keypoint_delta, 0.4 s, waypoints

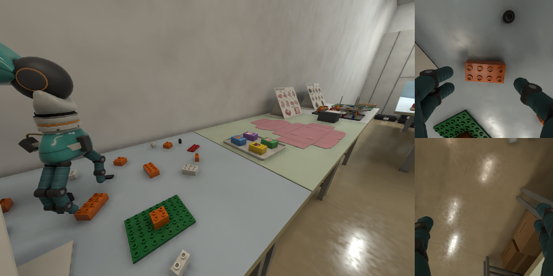R 501 44 -28, 0 100 0, -87 0 49, 126, tips 0 -75 146, 12 74 147, -12 74 147. L -282 234 249, 0 100 -4, 0 4 100, 76, tips 0 47 145, 12 -46 146, -12 -46 147. Base. Head 22 22. Camera 293, 0 38 92, 100 0 0

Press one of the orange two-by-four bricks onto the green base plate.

R500501500500499500500499500i500500500m500500500 L503536501500501504500500495t500500500i500500500 B500500500
